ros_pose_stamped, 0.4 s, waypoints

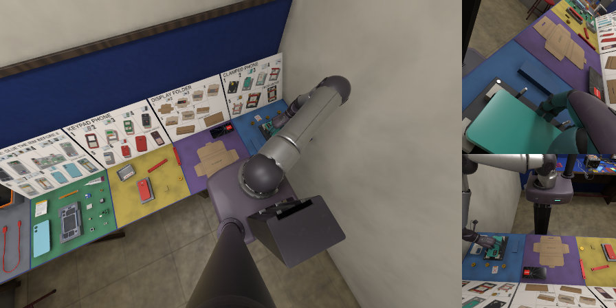R 346 -337 47, 0 0 -100, -5 100 0, 70, tips 14 5 125, 24 90 126, 6 90 125, -10 43 56, -22 42 51. Base. Camera -6 129 933, 33 -14 -93, -39 -92 0
pose: {position: {x: 0.3455, y: -0.3368, z: 0.0468}, orientation: {x: -0.023, y: 1.000, z: -0.001, w: 0.001}}
gripper: {position: 0.0700}
thumb: {thumb_x: 0.0144, thumb_y: 0.0049, thumb_z: 0.1247}
index: {index_x: 0.0237, index_y: 0.0899, index_z: 0.1256}
middle: {middle_x: 0.0061, middle_y: 0.0899, middle_z: 0.1255}
ring: {ring_x: -0.0103, ring_y: 0.0431, ring_z: 0.0560}
little: {little_x: -0.0219, little_y: 0.0422, little_z: 0.0507}
base: {forward: 0.0000, left: 0.0000, turn_left: 0.000}

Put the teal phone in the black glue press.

pose: {position: {x: 0.3434, y: -0.3339, z: 0.0440}, orientation: {x: -0.019, y: 1.000, z: -0.003, w: 0.005}}
gripper: {position: 0.0546}
thumb: {thumb_x: 0.0165, thumb_y: 0.0357, thumb_z: 0.1217}
index: {index_x: 0.0227, index_y: 0.0746, index_z: 0.1256}
middle: {middle_x: 0.0059, middle_y: 0.0737, middle_z: 0.1233}
ring: {ring_x: -0.0107, ring_y: 0.0426, ring_z: 0.0558}
little: {little_x: -0.0212, little_y: 0.0414, little_z: 0.0514}
base: {forward: -0.0001, left: 0.0000, turn_left: 0.000}
